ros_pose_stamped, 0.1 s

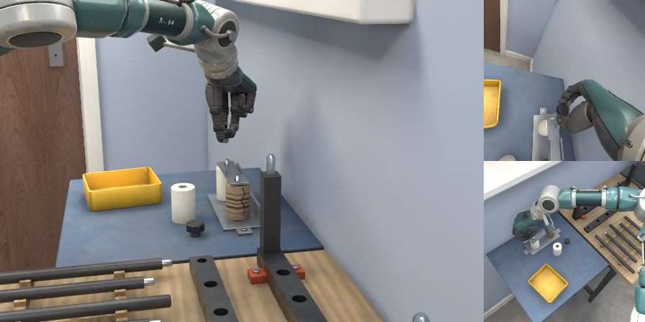R 572 -277 927, -1 0 -100, 78 63 0, 21, tips 14 30 123, 24 66 125, 6 66 125, -10 43 56, -22 42 51. Base. Camera 11 -1204 1197, 52 80 -29, 84 -54 0
pose: {position: {x: 0.5718, y: -0.2771, z: 0.9268}, orientation: {x: -0.431, y: -0.902, z: 0.000, w: 0.003}}
gripper: {position: 0.0208}
thumb: {thumb_x: 0.0141, thumb_y: 0.0301, thumb_z: 0.1233}
index: {index_x: 0.0239, index_y: 0.0656, index_z: 0.1246}
middle: {middle_x: 0.0059, middle_y: 0.0662, middle_z: 0.1246}
ring: {ring_x: -0.0100, ring_y: 0.0428, ring_z: 0.0562}
little: {little_x: -0.0219, little_y: 0.0417, little_z: 0.0506}
base: {forward: 0.0000, left: 0.0000, turn_left: 0.000}

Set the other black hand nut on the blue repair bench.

pose: {position: {x: 0.5882, y: -0.2374, z: 0.9030}, orientation: {x: -0.504, y: -0.864, z: 0.000, w: 0.004}}
gripper: {position: 0.0059}
thumb: {thumb_x: 0.0161, thumb_y: 0.0481, thumb_z: 0.1173}
index: {index_x: 0.0229, index_y: 0.0576, index_z: 0.1226}
middle: {middle_x: 0.0062, middle_y: 0.0560, middle_z: 0.1208}
ring: {ring_x: -0.0101, ring_y: 0.0431, ring_z: 0.0561}
little: {little_x: -0.0214, little_y: 0.0413, little_z: 0.0514}
base: {forward: 0.0001, left: 0.0001, turn_left: 0.000}
